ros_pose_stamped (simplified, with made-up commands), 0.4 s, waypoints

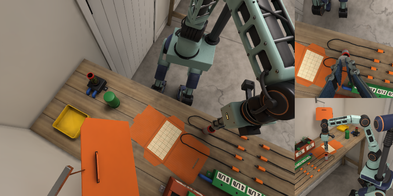R 480 174 157, 0 1 -100, -35 94 1, 13. Base. Camera 632 -39 668, -32 -13 -94, -30 95 -3
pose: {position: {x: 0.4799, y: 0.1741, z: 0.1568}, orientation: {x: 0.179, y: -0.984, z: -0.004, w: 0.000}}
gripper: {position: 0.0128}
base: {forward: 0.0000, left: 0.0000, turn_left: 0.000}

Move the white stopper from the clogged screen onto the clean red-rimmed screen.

pose: {position: {x: 0.4817, y: 0.1844, z: 0.1483}, orientation: {x: 0.188, y: -0.982, z: -0.007, w: -0.002}}
gripper: {position: 0.0077}
base: {forward: -0.0001, left: 0.0000, turn_left: 0.000}
